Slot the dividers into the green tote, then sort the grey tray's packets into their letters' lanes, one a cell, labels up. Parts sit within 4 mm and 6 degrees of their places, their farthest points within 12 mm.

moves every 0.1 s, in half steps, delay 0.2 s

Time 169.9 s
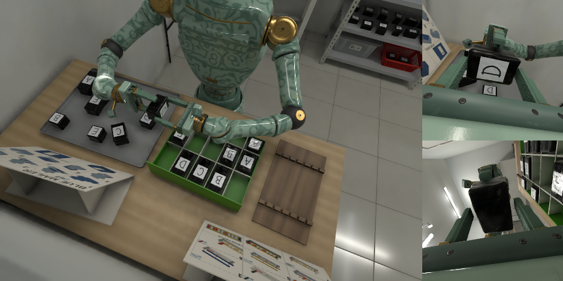C560 R458668377593500462500600500072e396685466 L462668374407500538538499593084e582677375

R490500507 L512498497
R475500512 L522500491499500498500
R451502522502500504500 L532508489494500487500
R436508529503500512500 L539514488488500475500
R454520524510498531500 L536524492484500461500
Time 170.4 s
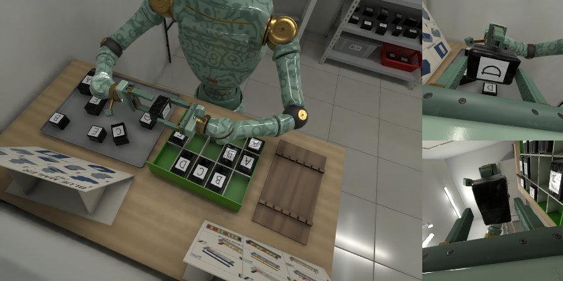C560 R451669380593502462498600501072e394683470 L467669372408507537538500593084e585675374

R482532518517498545500 L530530492479500452500e520404473
R496538511522500554500 L529534491477500449500e507400474
R497540512522500554500 L530532492477502449500e495408480
R495538513520498555500 L530530492477502449500e487414486
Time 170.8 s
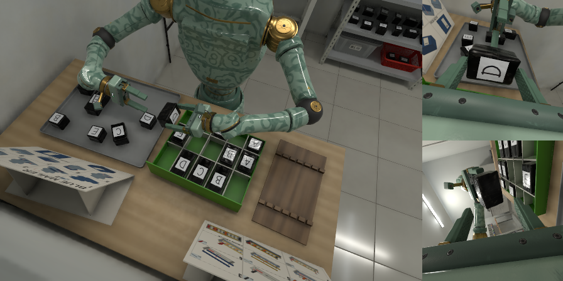C560 R446676383586536465466593514072e388673472 L473676370416543534538501593084e590657369

R494536514521498557500 L530530492477502449500e477418489
R491534513523500556500 L531530491477502449500
R491534513522500554500 L531528491477502449500
R489534514520500555500 L533526491477500449500
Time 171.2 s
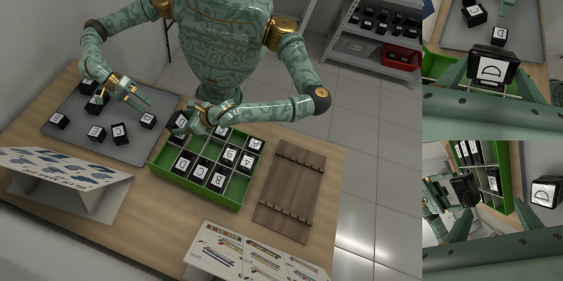C560 R445683386568568473437573525072e385662467 L479682369435572527540501592084e586641367

R489532514521500557500 L534526492477502449500
R489530514523498556500 L534524492477502449500
R487530515522498554500 L533522491480502450500
R487526515520500550500 L531518491481502451500
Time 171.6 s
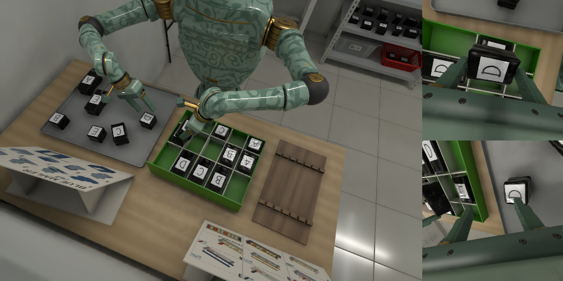C560 R442690388536592486414539534072e387653457 L486688366467593513541501591084e576627367

R489522514518500547500 L528516493482502458500
R492514511513500536500 L521510497487502469500
R495508507509498522500 L513506498493502481500
hold
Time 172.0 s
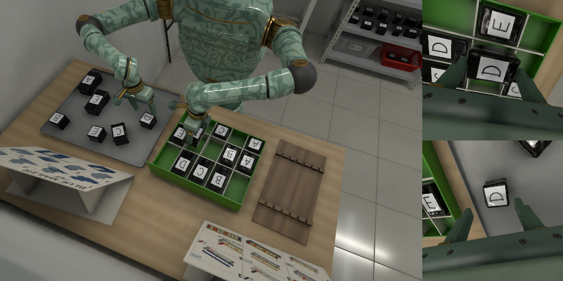C560 R440695391504600498407505537072e392645447 L492691364497600502542500591084e564619369

R501500502501500502500 L502500504499500498500
hold
hold
R501500502 L496508502
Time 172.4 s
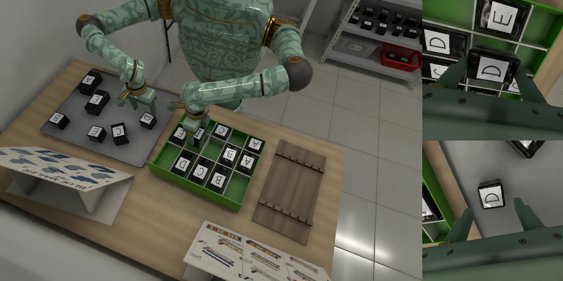C560 R440696391500600500407500536072e393644445 L492692364500600500542500591084e562618370

R501502502 L496518502
R500510500500502500500 L497534504501500502500
R500520500500504500500 L499548503
R502538499500506500500 L500552500
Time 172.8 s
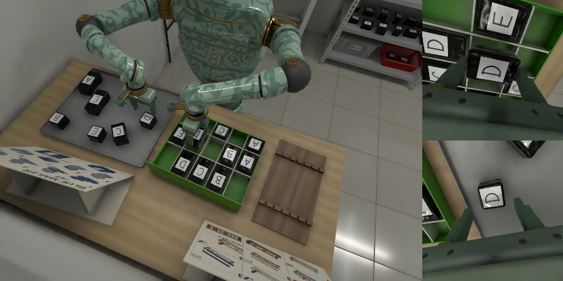C560 R440697391500600500407500537072e393645445 L492696365500600501542500591084e561621369

R502550499500506500500 L501548502
R502546499 L501536502
R503530501498502501497 L501522502498500501505
R501514502
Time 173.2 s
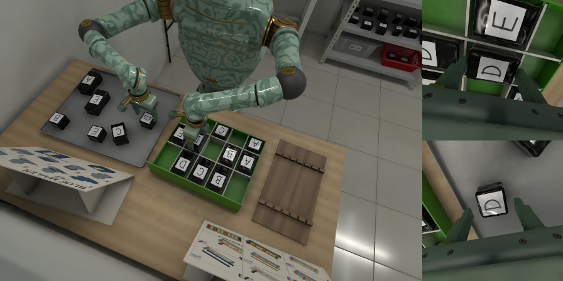C560 R440707391500600501408500540072e393650445 L492707365499600501542500591084e560627368

R501504502500500500497
hold
R500498500500500500497
hold
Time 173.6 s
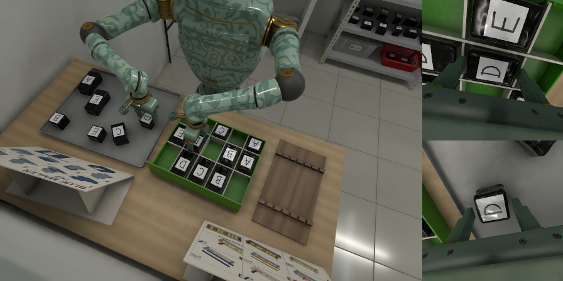C560 R440708391500600501409500540063e394651445 L492707365499600500542500591089e560627368

R501498502500500500497
L500500500
R501500502500500500497
hold
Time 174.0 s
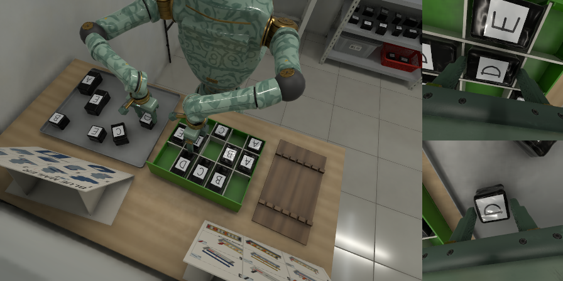C560 R440708391500600501409500541057e394651445 L492707365499600500542500591089e560627367

R500498500500500500497
R500498500
R501498502500500500497
hold
hold
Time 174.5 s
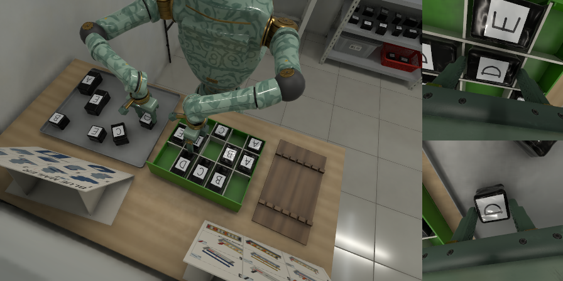C560 R440708391500600501409500541056e393651445 L492707365499600500542500591089e560627367

hold
R500496500 L501498502
R500488500 L501490502
R500474500 L502478499
R501450502 L504458500500498500500
R504430500498502501500 L516442501500490500500
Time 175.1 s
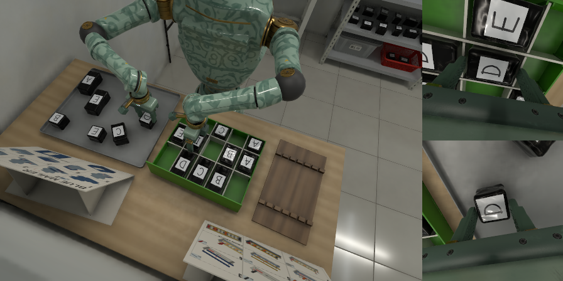C560 R440706391500600501409500541056e393650445 L492705365499600500542500591089e561626368

R528428498500520500500 L547444500500472500500
R555440498500540500500 L581458497500452500500
R581466494500558500500 L599468494502442499500e596476509
R596488491500568500500 L601470493502438499500e598478515
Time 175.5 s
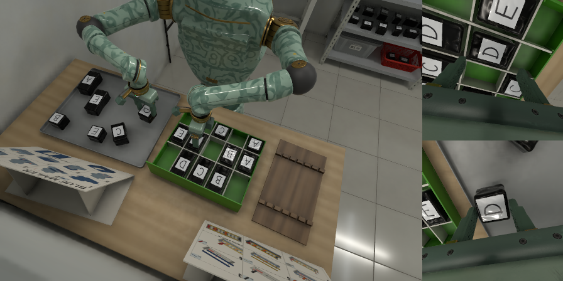C560 R447691390500600500418500558056e396643441 L504694364499600500518500598089e571620369

R603500492501574497500 L600470496501438497500
R603502492499576498500e568534438 L602470495499438498500
R604504494499578498500 L602472495499438498500
R605502492499578498500 L604472494502436499500
